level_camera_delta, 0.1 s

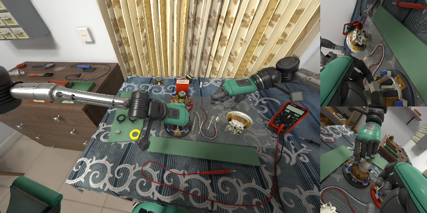R 210 367 323, -34 94 1, -94 -34 3, 22, tips 17 21 106, 17 73 108, 6 44 74, -10 40 66, -22 39 59. L 48 407 284, 10 88 47, -99 3 14, 8, tips 18 -31 106, 18 -62 108, 7 -45 63, -10 -42 56, -22 -41 51. Base. Head 18 36. Camera 473, -5 73 68, 100 6 0

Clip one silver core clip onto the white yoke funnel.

R500500500500500500501t500500500i500501500m500500500l500500499 L500503500500500500492t501492496i502509495m500501500r500500500l501501501 B500500500
